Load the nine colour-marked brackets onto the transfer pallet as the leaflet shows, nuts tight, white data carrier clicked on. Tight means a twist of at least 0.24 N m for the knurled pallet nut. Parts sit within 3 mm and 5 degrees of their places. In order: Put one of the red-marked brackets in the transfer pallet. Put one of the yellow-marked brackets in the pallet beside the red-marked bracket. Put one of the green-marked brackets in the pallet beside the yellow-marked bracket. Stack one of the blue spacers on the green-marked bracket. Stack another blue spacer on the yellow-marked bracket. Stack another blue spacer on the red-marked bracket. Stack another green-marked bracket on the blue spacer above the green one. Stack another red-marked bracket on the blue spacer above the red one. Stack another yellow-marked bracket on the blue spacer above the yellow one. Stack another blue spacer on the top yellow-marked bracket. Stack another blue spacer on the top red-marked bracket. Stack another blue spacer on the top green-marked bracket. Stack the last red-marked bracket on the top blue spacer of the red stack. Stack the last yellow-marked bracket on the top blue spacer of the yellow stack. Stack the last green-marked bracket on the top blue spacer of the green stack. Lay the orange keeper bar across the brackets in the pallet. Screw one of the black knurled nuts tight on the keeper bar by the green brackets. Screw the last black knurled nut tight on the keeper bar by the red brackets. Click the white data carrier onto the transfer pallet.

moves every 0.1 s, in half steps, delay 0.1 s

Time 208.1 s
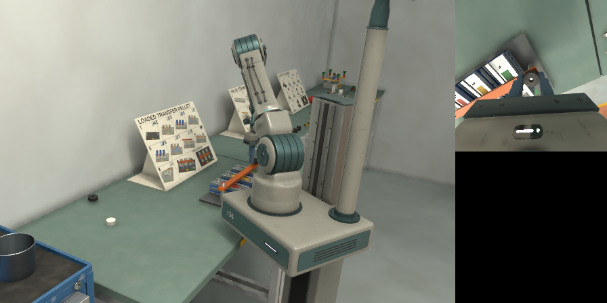C520 R539654660500600500586500551031e519535598

R500498496501618498500
R500498496499618497500
R498498495499620497500
R498498495499620497500
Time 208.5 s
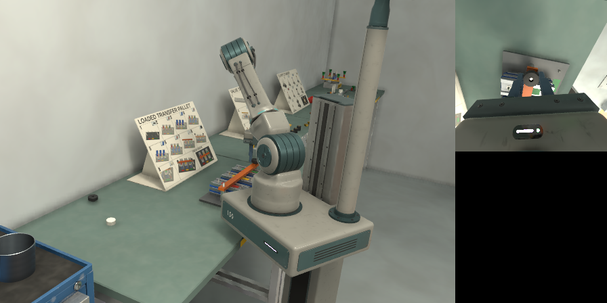C520 R539654660500600500596500470031e511539598

R497498497499618497500
R495498496500618500500
R495498496500620500500e454536496
R494498498500620500500
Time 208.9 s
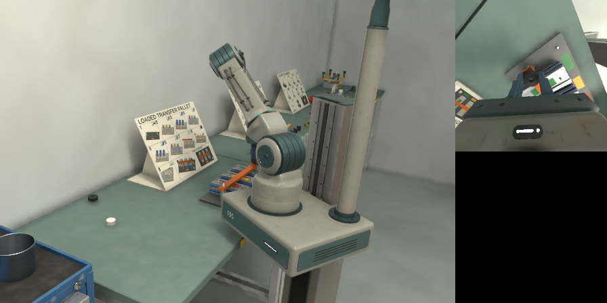C520 R540654659500600500532500405031e500546597

R494498498500618500500
R494498500500618500500
R494498500501618498500
R494496500501618498500
